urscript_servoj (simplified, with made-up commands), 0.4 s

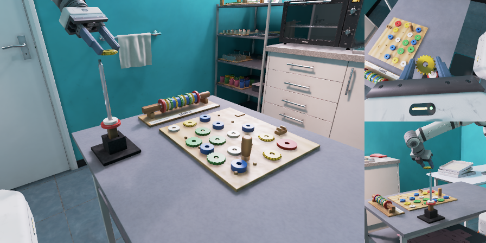R joints -56 25 88 -37 93 -52, 439 321 314, 30 -64 -71, -91 -42 -1, 49. Torso joints 443. Base. Camera 227 -328 389, 51 75 -42, 81 -58 -4
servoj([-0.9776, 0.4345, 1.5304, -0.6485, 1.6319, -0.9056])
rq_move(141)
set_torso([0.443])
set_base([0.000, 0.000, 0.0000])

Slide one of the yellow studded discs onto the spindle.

servoj([-1.0176, 0.4130, 1.5731, -0.6198, 1.6493, -0.8508])
rq_move(163)
